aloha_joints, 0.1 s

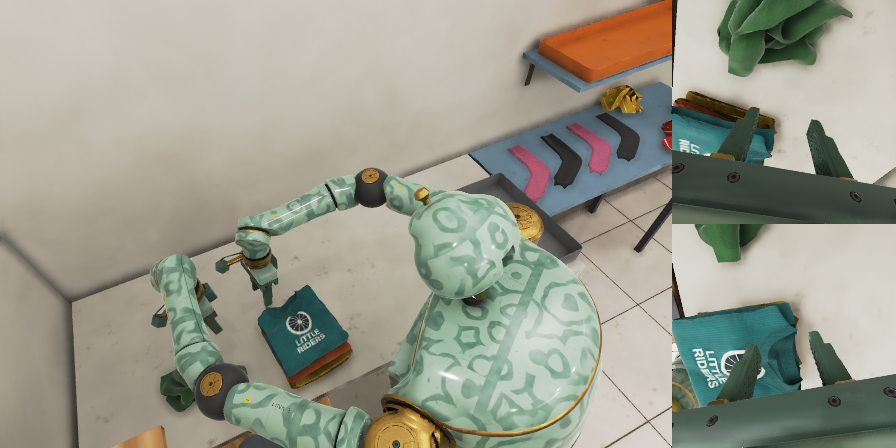R joints 97 2 -101 59 -103 87 -39, 556 33 968, -1 17 -99, 93 -35 -7, 53. L joints 89 16 -80 49 122 -113 -42, 613 160 972, -8 -8 -99, 94 -35 -4, 53. Torso joints 339. Base. Camera 18 398 1914, 40 -53 -75, -84 -54 -6
[1.549, 0.285, -1.390, 0.848, 2.126, -1.967, -0.725, 0.48, 1.701, 0.033, -1.765, 1.027, -1.796, 1.516, -0.686, 0.48, 0.339, 0.000, 0.000, 0.000]

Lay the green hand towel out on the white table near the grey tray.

[1.556, 0.289, -1.405, 0.842, 2.047, -1.953, -0.772, 0.47, 1.702, 0.016, -1.759, 1.055, -1.820, 1.486, -0.594, 0.48, 0.339, 0.000, 0.000, 0.000]
